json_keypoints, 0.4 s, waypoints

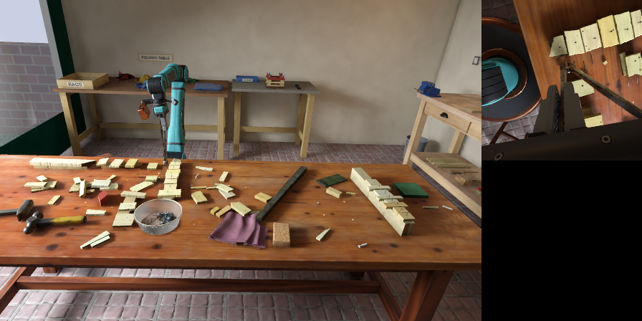R 347 22 982, 9 14 -99, 100 0 9, 7. Base. Camera 1882 379 1543, -90 3 -44, 2 100 4
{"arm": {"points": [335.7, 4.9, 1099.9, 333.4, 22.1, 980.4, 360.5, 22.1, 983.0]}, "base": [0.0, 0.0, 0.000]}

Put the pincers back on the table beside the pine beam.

{"arm": {"points": [363.8, 4.3, 1178.2, 363.7, 21.6, 1059.0, 383.5, 23.3, 1060.9]}}
